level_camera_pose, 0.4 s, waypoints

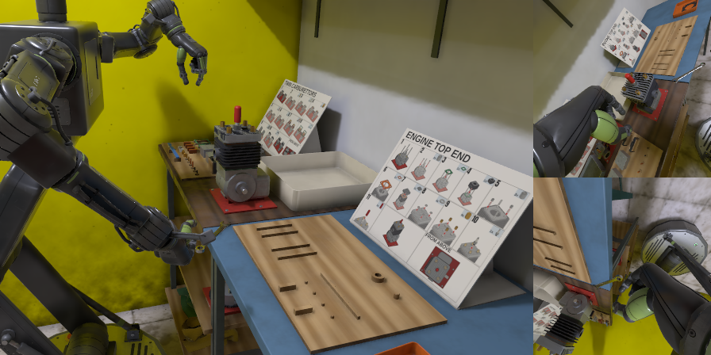R -145 484 923, 17 -1 98, 0 100 1, 11, tips 15 29 124, 15 66 125, 6 43 74, -10 40 66, -21 39 59. L -211 218 1372, 0 100 0, -96 0 29, 11, tips 15 -28 124, 15 -66 125, 6 -43 74, -10 -40 66, -21 -39 59. Base. Camera 559, 2 35 94, 100 -4 0
R464621481517499598500600501011t500500500i500500500m500500500r500500500l500500500 L447554593500600500404500529011t500500500i500500500m500500500r500500500l500500500 B500500500

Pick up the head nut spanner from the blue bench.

R464639481517500598500600500011i499500500 Li501500500
